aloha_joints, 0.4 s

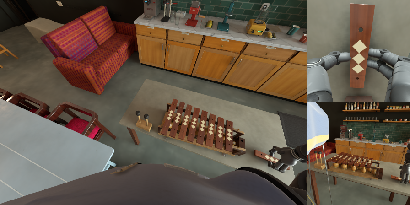R joints 58 94 -112 95 -36 -3 -67, 312 -828 15, 1 0 -100, -91 41 -1, 37, tips 0 -30 159, 15 29 160, -15 29 160. Torso joints 885. Base. Camera 125 -9 930, 58 4 -82, 5 -100 -1
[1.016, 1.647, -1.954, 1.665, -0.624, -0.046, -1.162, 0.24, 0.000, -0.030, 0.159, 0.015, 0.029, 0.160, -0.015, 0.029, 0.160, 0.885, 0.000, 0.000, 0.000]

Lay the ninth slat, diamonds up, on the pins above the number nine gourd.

[1.106, 1.741, -1.964, 1.826, -0.715, -0.129, -0.924, 0.14, 0.000, -0.019, 0.154, 0.015, 0.020, 0.157, -0.015, 0.020, 0.157, 0.884, 0.000, 0.000, 0.000]
